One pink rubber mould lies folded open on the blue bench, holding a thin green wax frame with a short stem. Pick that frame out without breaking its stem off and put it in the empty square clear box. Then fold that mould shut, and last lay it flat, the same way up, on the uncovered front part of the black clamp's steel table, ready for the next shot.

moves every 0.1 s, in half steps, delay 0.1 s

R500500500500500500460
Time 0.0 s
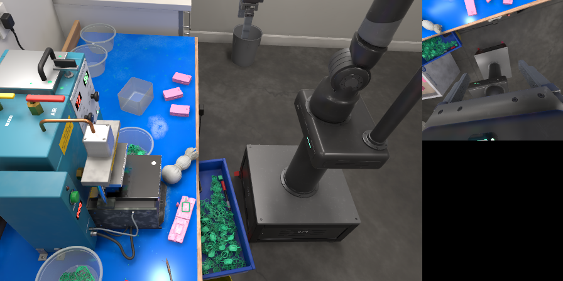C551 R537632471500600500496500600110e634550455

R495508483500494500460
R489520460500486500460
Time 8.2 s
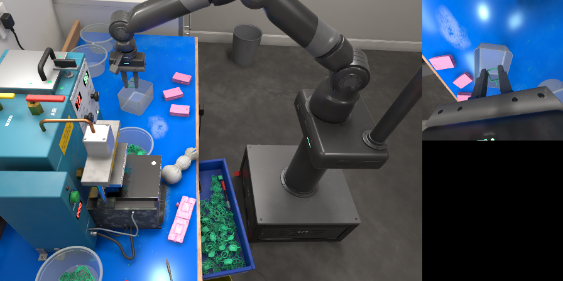C551 R446690459500600500400500496024e540600469

hold
R506522505
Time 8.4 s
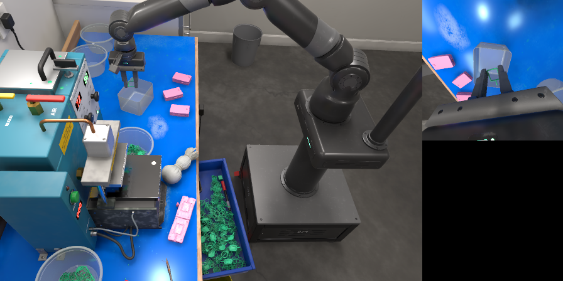C551 R446690459500600500400500496024e540600469

R511550509
R509576508
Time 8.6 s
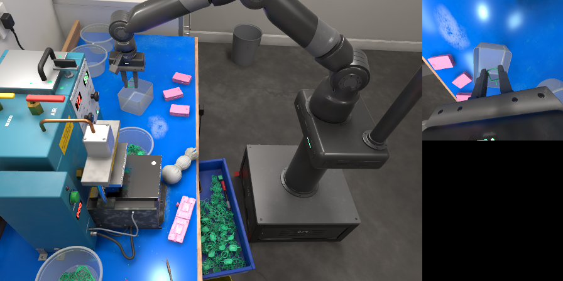C551 R446691459500600500400500495024e540600469

R502584501
R498576499
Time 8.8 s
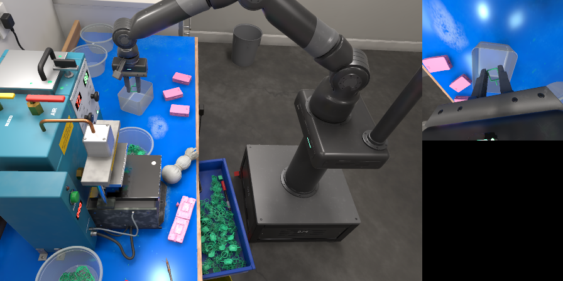C551 R447699460500600500400500496024e539602470

R498558499
R498540499
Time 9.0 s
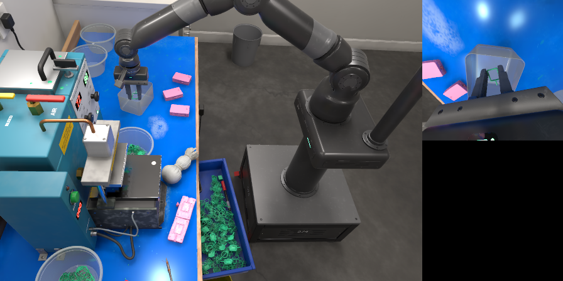C551 R447707460501600500400501495024e537606470

R500530500
hold
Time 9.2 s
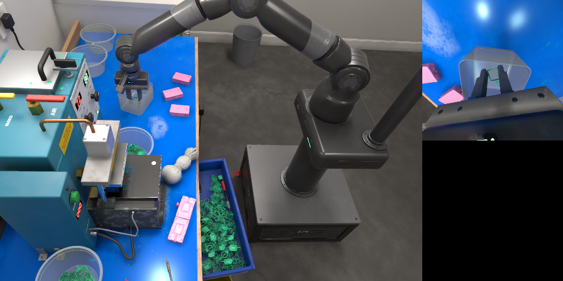C551 R447712460500600500400500495024e536608470

R500504500
hold
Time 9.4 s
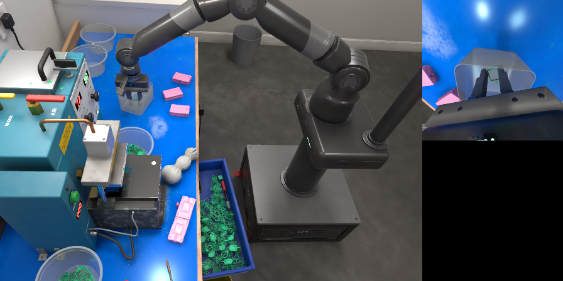C551 R447714460500600500400500495024e535609470

R500500500
R500500500500500500506
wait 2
